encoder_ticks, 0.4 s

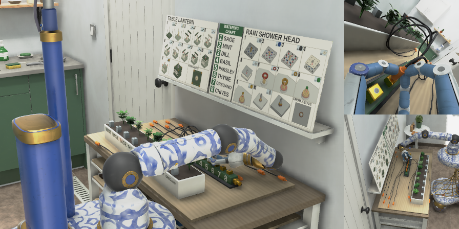R joints 4 79 20 48 52 99 -48, 552 262 935, -50 86 -10, 84 51 19, 8, tips 0 -14 132, 10 8 132, -3 9 131. Torso joints 527. Base. Camera -423 -1028 1623, 50 81 -31, 85 -53 0
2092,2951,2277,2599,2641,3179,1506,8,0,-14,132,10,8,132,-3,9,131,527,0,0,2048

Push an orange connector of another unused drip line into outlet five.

2087,2974,2276,2574,2637,3182,1508,0,0,4,120,-9,-6,114,10,-6,115,527,0,0,2048
